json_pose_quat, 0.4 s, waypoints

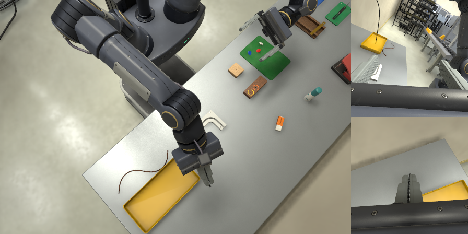R 655 -346 1162, 67 -19 -72, -28 -96 0, 2. L 457 84 1114, -10 -99 -7, -93 6 37, 110. Camera 621 -423 1814, -22 20 -96, 69 72 -1
{"right": {"position": [0.655, -0.346, 1.162], "rotation": [0.053, 0.918, -0.131, 0.371], "gripper": 0.002}, "left": {"position": [0.457, 0.084, 1.114], "rotation": [0.583, 0.585, -0.439, 0.354], "gripper": 0.110}}

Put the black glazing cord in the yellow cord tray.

{"right": {"position": [0.673, -0.386, 1.160], "rotation": [0.062, 0.913, -0.155, 0.372], "gripper": 0.000}}
